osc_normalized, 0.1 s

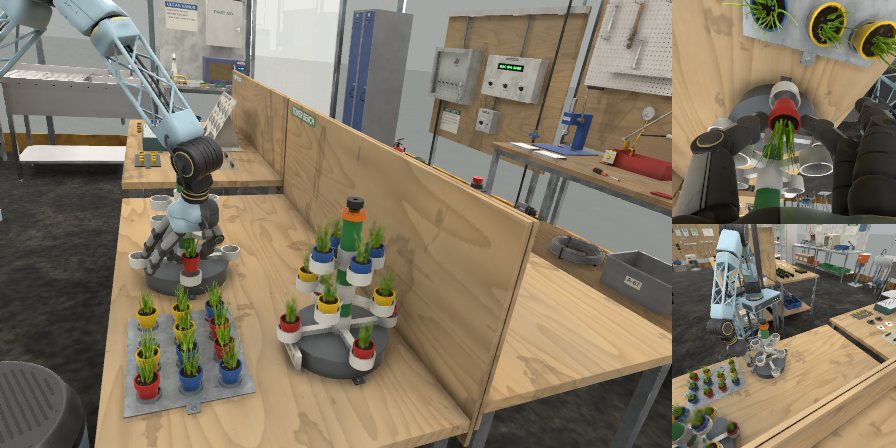R 487 -451 888, 7 27 -96, -97 24 -1, 39, tips 0 -32 176, 30 100 174, 0 31 178, -30 100 174. Camera -15 -1368 1408, 69 62 -37, 69 -72 10

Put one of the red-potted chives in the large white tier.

[-0.001, 0.000, -0.024, 0.000, 0.000, 0.000, 0.68, 0.000, 0.000, 0.000, 0.000, 0.000, 0.000, 0.000, 0.000, 0.000, 0.000, 0.000, 0.000]
